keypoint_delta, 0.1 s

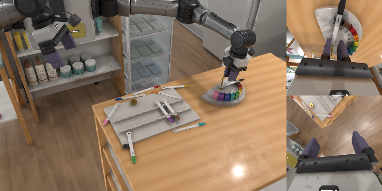R -242 432 725, 34 94 -2, -14 3 -99, 94. L 376 695 976, -11 99 -5, 42 0 -91, 20. Base. Camera 768, 0 64 77, 100 0 0

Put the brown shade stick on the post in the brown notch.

L488475494501499499505500501 B500500500
